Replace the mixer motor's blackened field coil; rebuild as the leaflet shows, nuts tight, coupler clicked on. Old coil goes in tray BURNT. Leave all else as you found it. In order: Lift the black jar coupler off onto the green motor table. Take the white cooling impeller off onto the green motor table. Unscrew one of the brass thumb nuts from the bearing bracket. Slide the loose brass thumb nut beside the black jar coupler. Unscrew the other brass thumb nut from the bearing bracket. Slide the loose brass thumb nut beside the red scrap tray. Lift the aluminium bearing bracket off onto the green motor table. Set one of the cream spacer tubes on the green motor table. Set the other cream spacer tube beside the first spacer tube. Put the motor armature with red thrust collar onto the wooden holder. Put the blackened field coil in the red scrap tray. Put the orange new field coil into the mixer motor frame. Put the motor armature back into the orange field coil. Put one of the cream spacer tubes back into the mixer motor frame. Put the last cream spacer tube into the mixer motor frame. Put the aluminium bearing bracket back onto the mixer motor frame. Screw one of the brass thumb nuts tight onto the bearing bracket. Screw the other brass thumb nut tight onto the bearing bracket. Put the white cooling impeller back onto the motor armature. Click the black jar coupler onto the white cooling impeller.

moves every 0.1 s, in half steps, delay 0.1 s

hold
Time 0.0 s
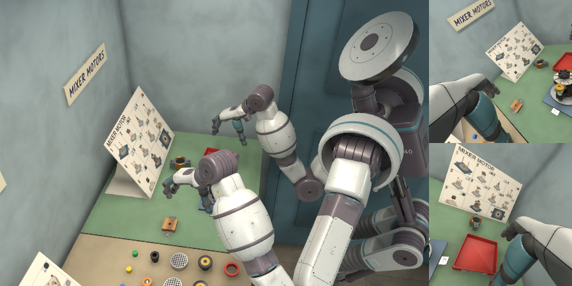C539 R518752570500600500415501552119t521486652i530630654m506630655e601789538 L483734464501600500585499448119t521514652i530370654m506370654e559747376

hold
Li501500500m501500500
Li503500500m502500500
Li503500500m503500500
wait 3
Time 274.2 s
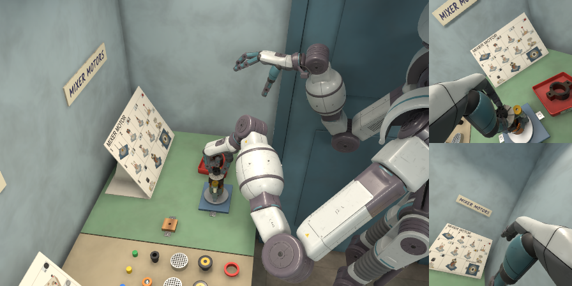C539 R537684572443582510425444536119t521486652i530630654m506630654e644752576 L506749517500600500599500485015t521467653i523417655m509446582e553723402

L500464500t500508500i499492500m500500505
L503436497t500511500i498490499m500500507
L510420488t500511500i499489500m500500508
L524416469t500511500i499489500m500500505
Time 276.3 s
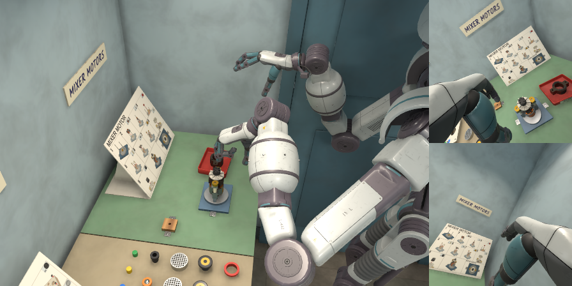C539 R537684572443582510425444536119t521486652i530630654m506630654e644752576 L519721500500600500599500485047t521488653i521396654m509446593e551711389

hold
hold
hold
hold
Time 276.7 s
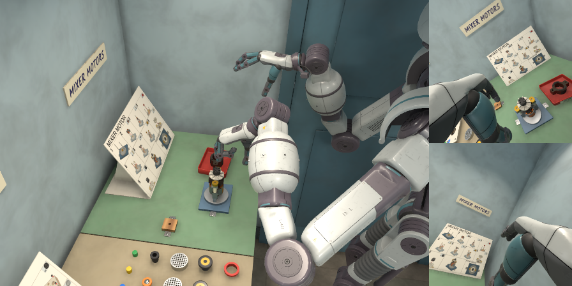C539 R537684572443582510425444536119t521486652i530630654m506630654e644752576 L519721500500600500599500485047t521488653i521396654m509446593e551711389

done
